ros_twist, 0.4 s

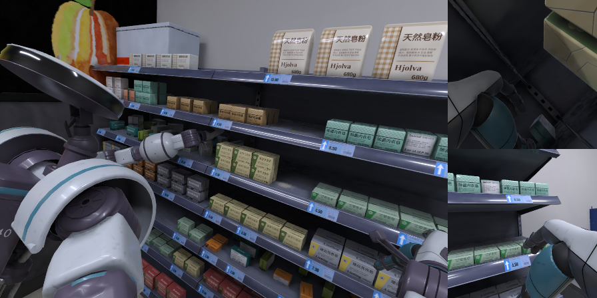R 530 -727 1165, 73 26 -63, 63 -60 49, 119, tips 21 -14 152, 30 130 154, 6 130 154. L 939 106 1204, 82 5 -56, -56 22 -80, 51, tips 21 -22 153, 30 -93 155, 6 -93 155. Base. Camera -118 -607 1501, 80 54 -26, 58 -81 10

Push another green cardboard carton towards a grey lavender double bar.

right_twist: {linear: {x: 0.000, y: 0.000, z: 0.000}, angular: {x: 0.00, y: 0.00, z: 0.00}}
right_gripper: {position: 0.119}
right_thumb: {thumb_x: 0.000, thumb_y: 0.000, thumb_z: 0.000}
right_index: {index_x: 0.000, index_y: 0.000, index_z: 0.000}
right_middle: {middle_x: 0.000, middle_y: 0.000, middle_z: 0.000}
left_twist: {linear: {x: 0.090, y: 0.045, z: 0.014}, angular: {x: 0.21, y: 0.00, z: 0.06}}
left_gripper: {position: 0.051}
left_thumb: {thumb_x: 0.000, thumb_y: 0.000, thumb_z: 0.000}
left_index: {index_x: 0.000, index_y: 0.000, index_z: 0.000}
left_middle: {middle_x: 0.000, middle_y: 0.000, middle_z: 0.000}
cmd_vel: {linear: {x: 0.000, y: 0.000}, angular: {z: 0.000}}
